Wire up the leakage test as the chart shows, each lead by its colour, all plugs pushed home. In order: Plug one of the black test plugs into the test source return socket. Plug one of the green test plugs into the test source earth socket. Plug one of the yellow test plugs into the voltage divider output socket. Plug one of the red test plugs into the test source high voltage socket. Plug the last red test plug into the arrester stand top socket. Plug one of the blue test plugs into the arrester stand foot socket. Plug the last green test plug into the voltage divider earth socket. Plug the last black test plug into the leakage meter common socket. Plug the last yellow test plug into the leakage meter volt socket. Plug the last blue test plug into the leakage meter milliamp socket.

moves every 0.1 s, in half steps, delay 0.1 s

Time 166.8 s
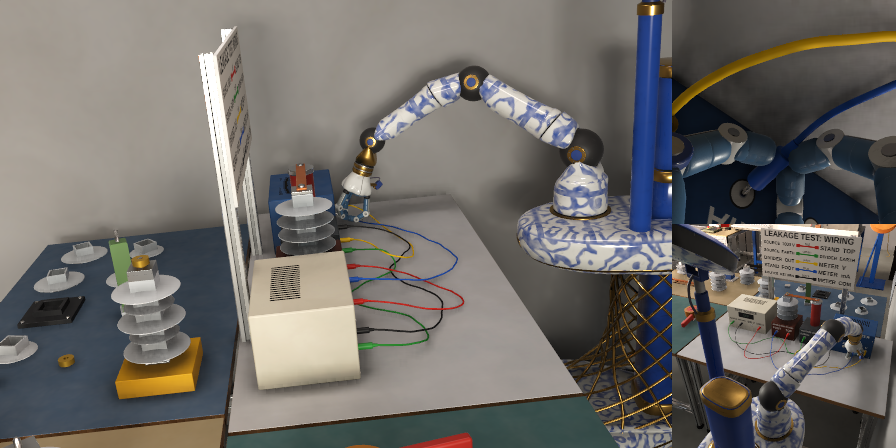C520 R487689780461592497521506402007t500485633i508507631m495508631e584596770

Rt500514491i487490489m510489490
Rt500516490i485489487m512488488
Rt500517488i483488484m513487485
Rt500518487i482487483m514487484
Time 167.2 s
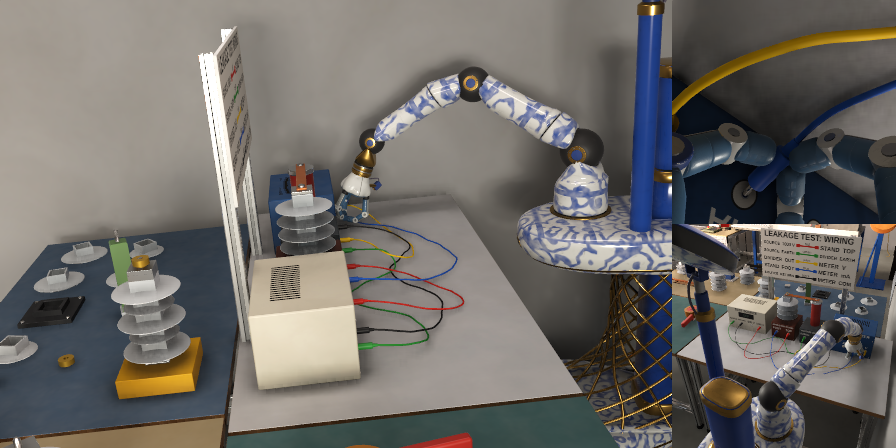C520 R487689780460592497521507403007t500486633i508507631m495508631e584596769

hold
R496496498
R498492499499502502500
R500488500499502506500
R499484502500502509500
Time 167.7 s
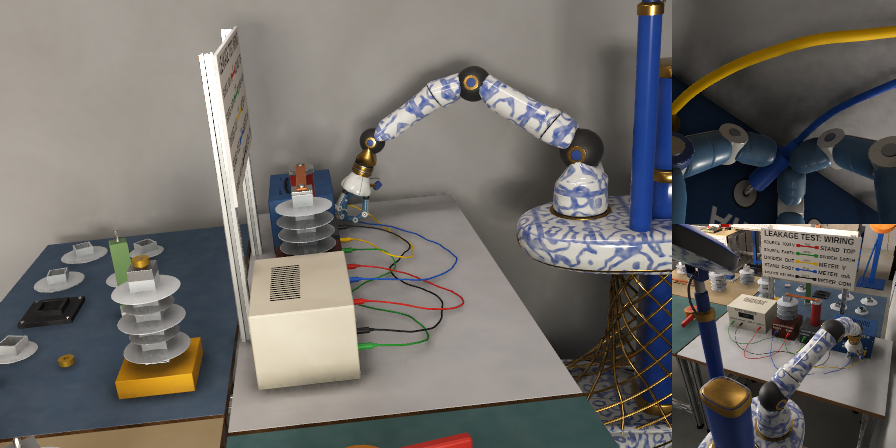C520 R487689780459591498520506402007t500486633i508508631m496508631e584596769

R497480501500502515500
R496480498500502520500
R495478498498502523500
R495480498498502523500
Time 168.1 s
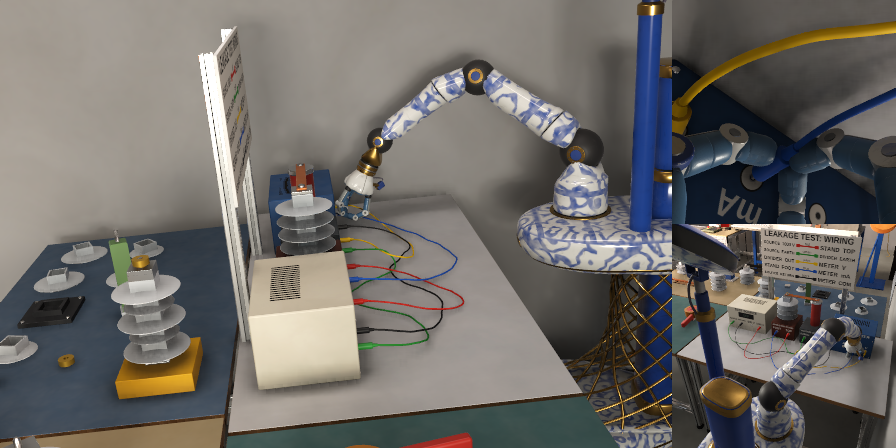C520 R487686780450586498518509402006t500486633i508507631m497508631e587592770

R495486498499502522500
R496490498500502515500
R496494498
R495498498500500500500
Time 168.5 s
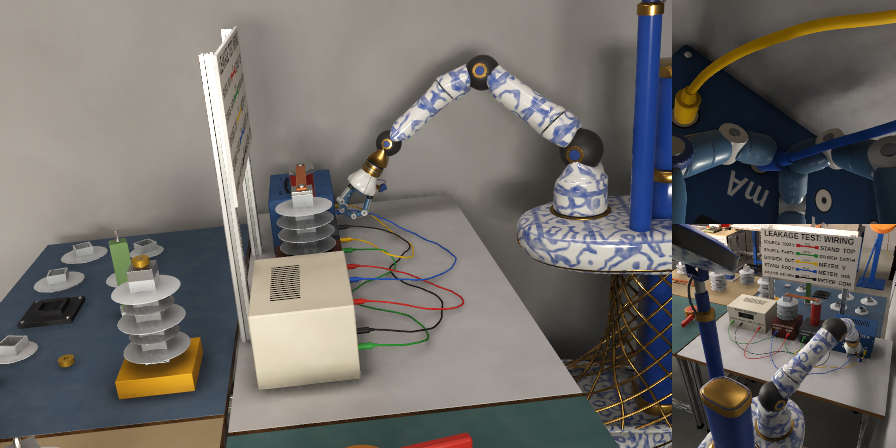C520 R486685780440580499515510402006t500486633i508507631m497508630e591589773

R495500498500500496500
R495500498
R495500498
hold
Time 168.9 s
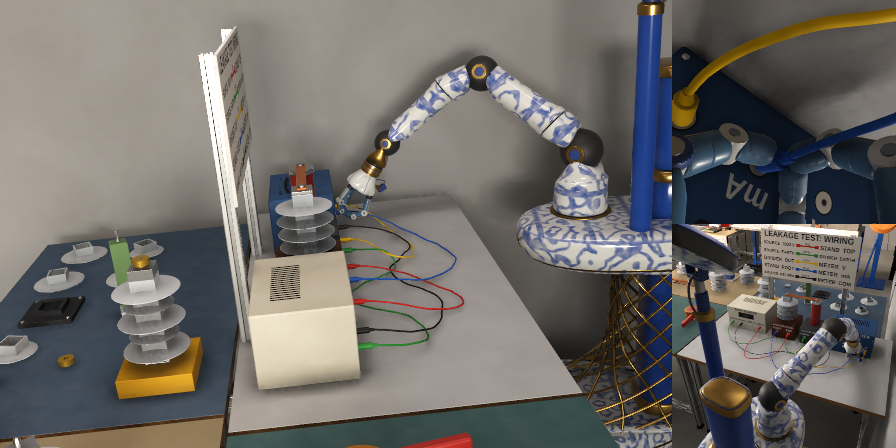C520 R486685780442581499515509402006t500486633i508507631m497508630e590590772

hold
R492498499
R490498498
R486498496
R483498495
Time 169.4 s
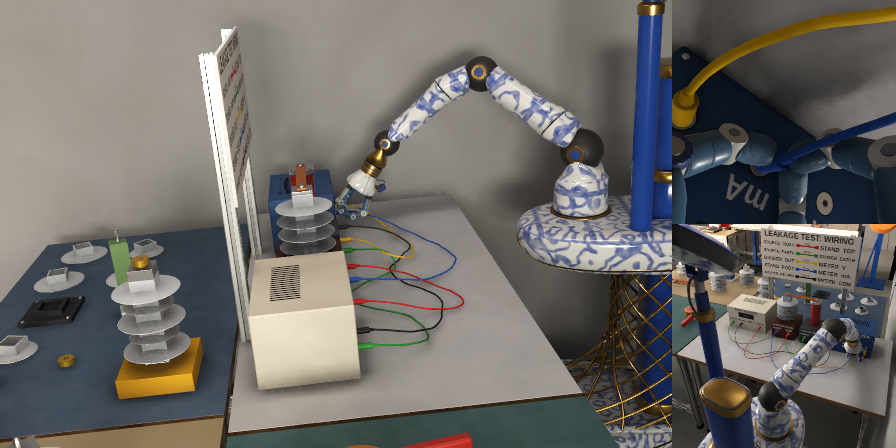C520 R486685780442581499515509402006t500486633i508507630m497508630e590590772

R482498496
R485498495
hold
hold
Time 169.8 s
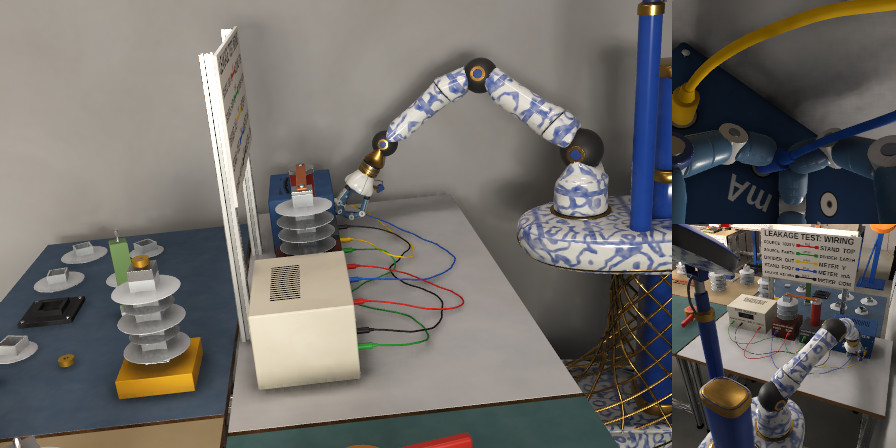C520 R485685780442581499515509402006t500486633i508507630m497508630e589591772

R491496496
R495498498
R498498499
R503500499
R504500500
R506500501
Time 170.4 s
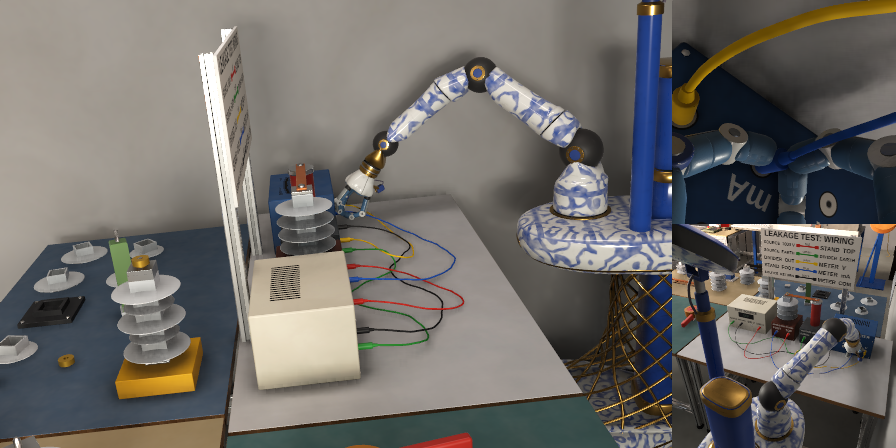C520 R485685780441581499515510402006t500486633i508506630m497508630e589591772

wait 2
R504500500501500498500t500518487i483488485m514486485
Rt500512491i489491490m508490490
Rt500501497i502499498m495497498
Rt500493499i511504502m486502502
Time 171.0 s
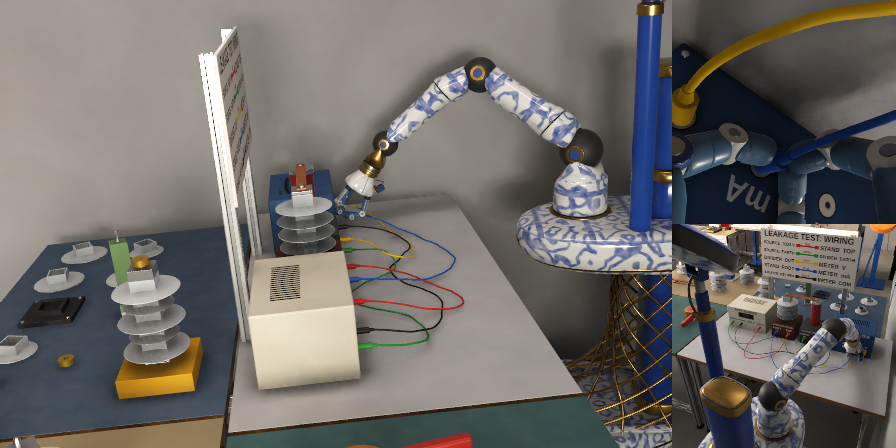C520 R485685780442581499516510402006t500486633i507506631m496508630e589590772

R503498499t500493499i512505502m485505502
Rt500493500i511504502m486504503
Rt500497500i505502501
Rm491501502
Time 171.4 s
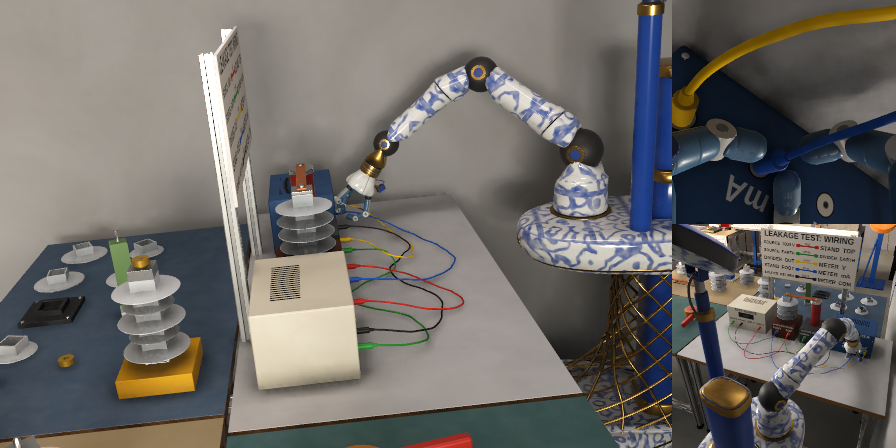C520 R486685780442581499516510402024t500478632i518510632m485511631e590590772

Rt500501500m491501503
Rm491501503
Rm491501503
R496498498m490501504
R497498497
R500498496m490501504
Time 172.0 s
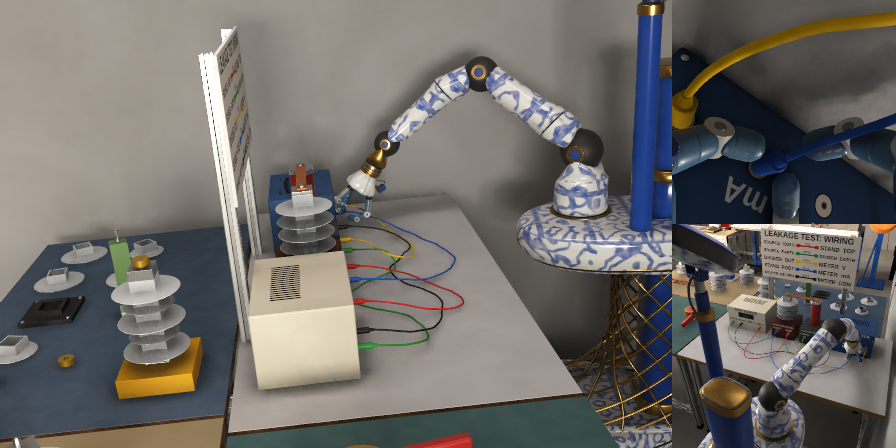C520 R486685780442581499516510402027t500478632i520511633m483511632e590590772

R502496496
R508486497m491501503
R514474498
R527460499
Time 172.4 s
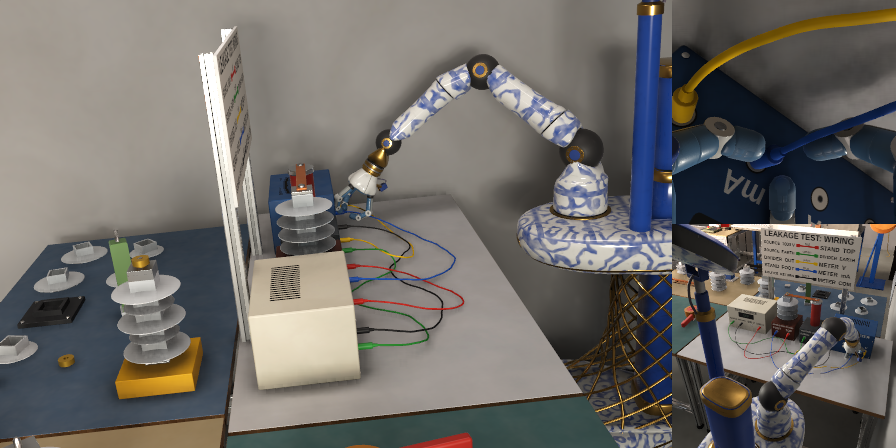C520 R488684779442581499516510402031t500478632i520511633m476511634e591589772

R534450502m503500499
R533450504m506500498
R526460501m507499498
R515478500
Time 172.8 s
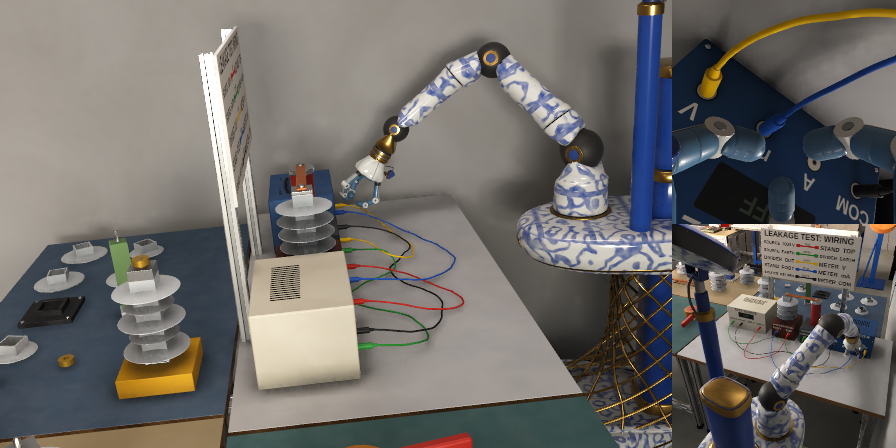C520 R494674779442581499515510402030t500478632i520511633m478512634e598581771

hold
hold
hold
R511490500500500496500t500497500i502502500m497502499
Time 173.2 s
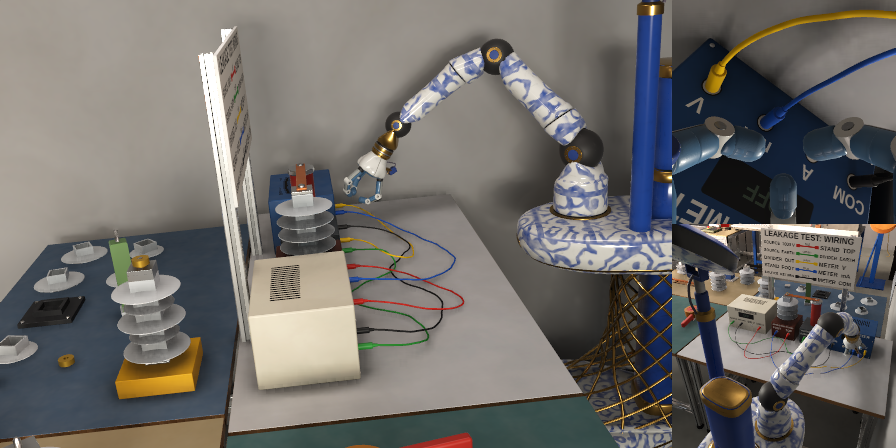C520 R495672779442581499516510402028t500478632i520511633m481511633e600579771

R525476502500500491500t500491500i507505500m493505499
R544458504502502486500t500491500i508505500m492505500
R561444505504502480500
R573434504504502476500t500497500
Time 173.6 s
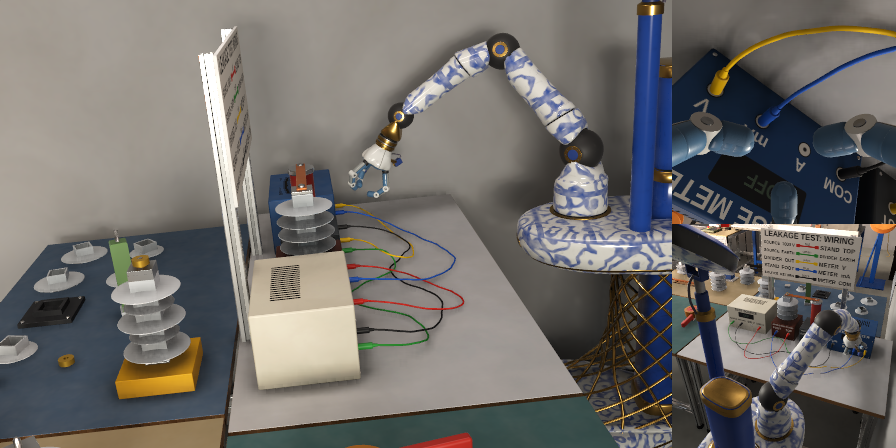C520 R502666780448585500515510402044t500470632i526515633m474515632e604575769

R576432505504502471500
R578430506504502471500
R578430506504502471500
R576432505503502473500
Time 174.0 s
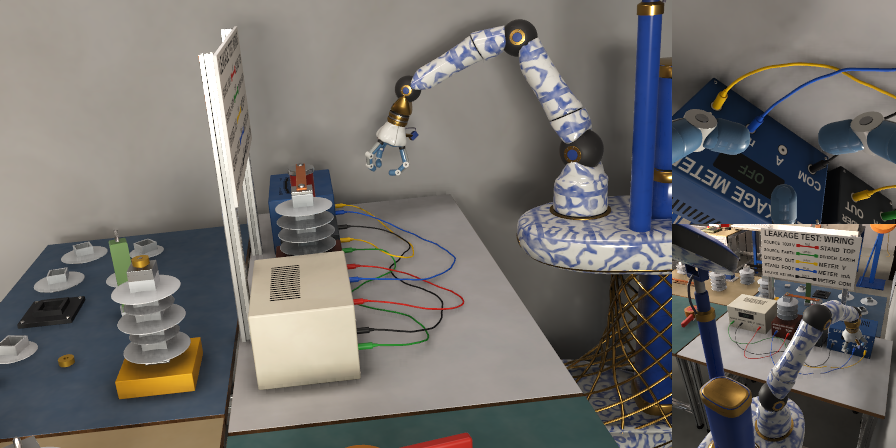C520 R519653781464593504516510402048t500468632i528516633m472516633e614567762

R568438504503502473500
R553452504503502479500
R536466503502502486500
R516484503
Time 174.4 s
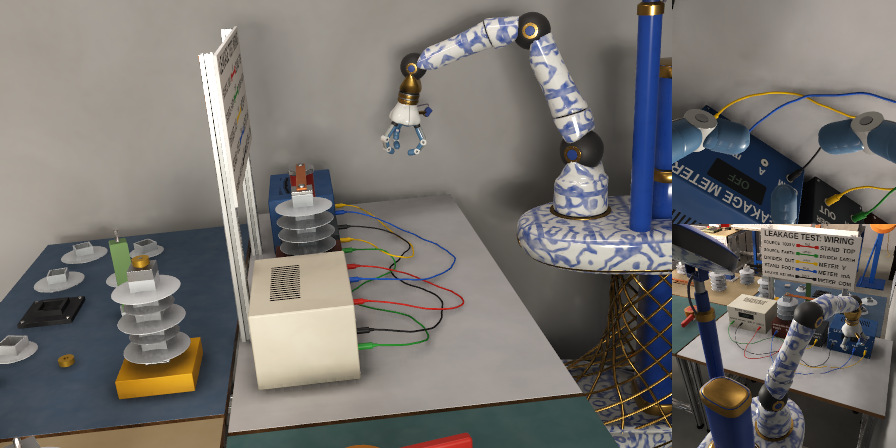C520 R532641782479597506516510402048t500468632i528516633m472516633e621562757

R504494502500500496500
R500500500
hold
hold
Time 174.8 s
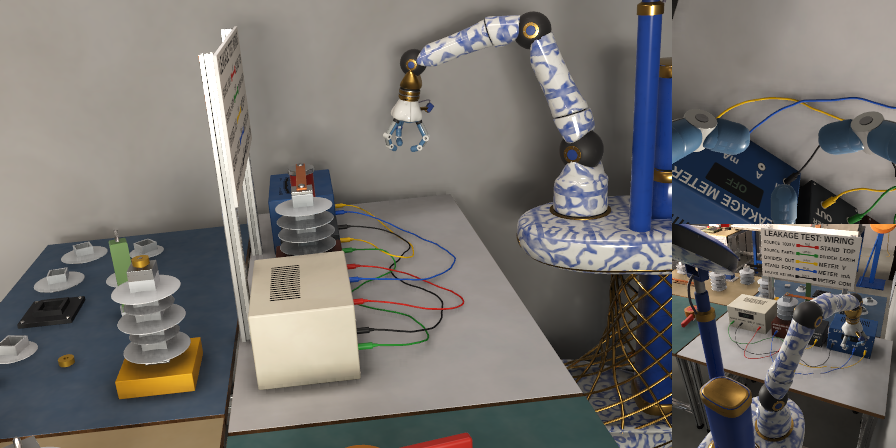C520 R533640782481598506516509402048t500468632i528516633m472516633e621562756

hold
hold
hold
hold
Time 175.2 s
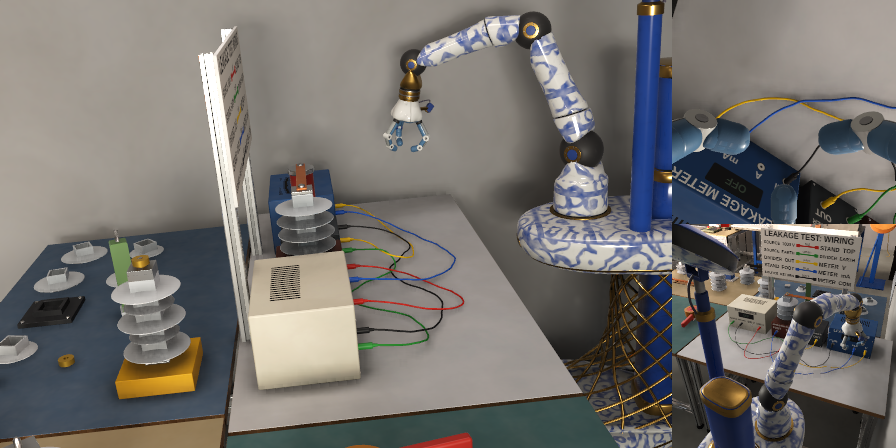C520 R533640782481598506516509402048t500468632i528516633m472516633e621562756

hold
hold
hold
hold
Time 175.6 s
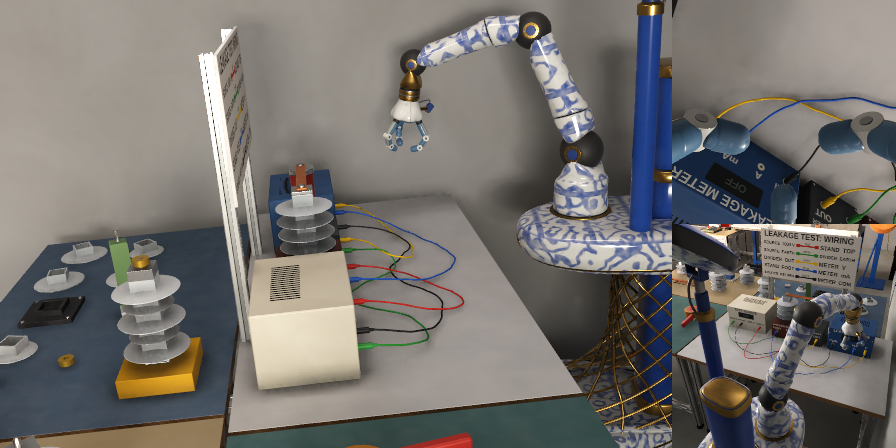C520 R533640782481598506516509402048t500468632i528516633m472516633e621562756

done
